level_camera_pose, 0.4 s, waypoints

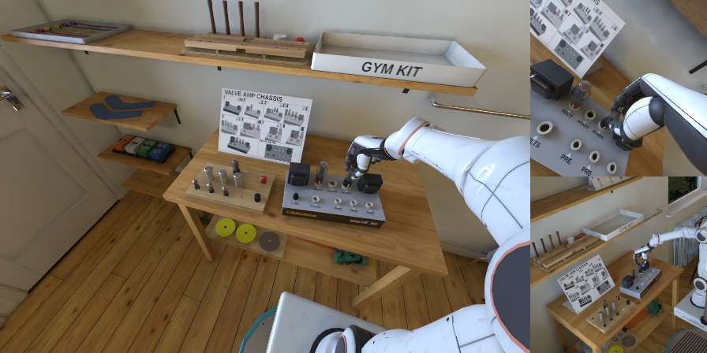R 320 526 512, -2 100 5, 6 -5 100, 19, tips 22 47 176, 34 87 178, 9 88 178, -14 61 79, -31 60 73. Base. Head 19 47. Camera 679, 0 73 68, 100 0 0
R580632378498600505506495600019t500500500i500500500m500500500r500500500l500500500 B500500500 E500500

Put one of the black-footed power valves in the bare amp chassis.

R580631378498600505506495600021t500498500i500502500m500502500l501500500
